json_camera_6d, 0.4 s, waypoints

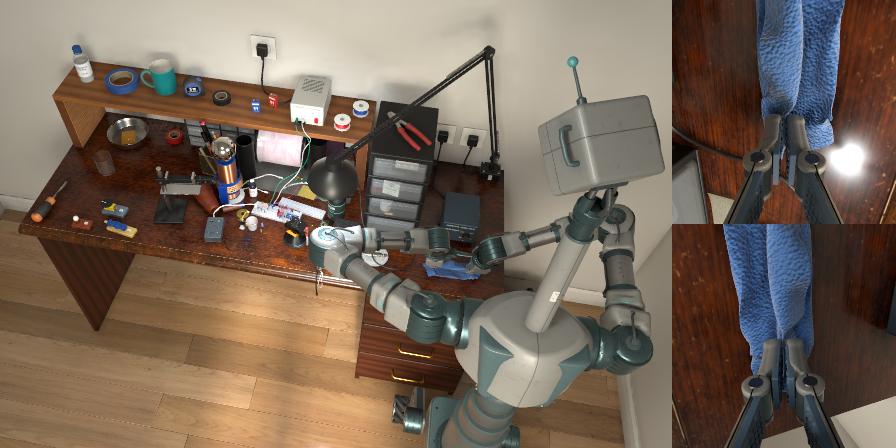R 426 141 1846, -7 30 95, 16 -94 31, 2. L 311 123 1859, 12 34 93, -17 93 -32, 2. Base. Camera 1560, 3 -62 -78
{"right": {"position": [0.426, 0.141, 1.846], "rotation": [-0.984, -0.179, -0.016, 0.165, -0.936, 0.311], "gripper": 0.002}, "left": {"position": [0.311, 0.123, 1.859], "rotation": [0.979, 0.118, -0.164, -0.166, 0.933, -0.318], "gripper": 0.002}, "base": [0.000, 0.000, 0.000]}

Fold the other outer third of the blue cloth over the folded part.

{"right": {"position": [0.424, 0.144, 1.844], "rotation": [-0.984, -0.181, -0.007, 0.170, -0.935, 0.311], "gripper": 0.016}, "left": {"position": [0.309, 0.126, 1.857], "rotation": [0.980, 0.112, -0.167, -0.161, 0.933, -0.323], "gripper": 0.016}, "base": [0.000, 0.000, 0.000]}
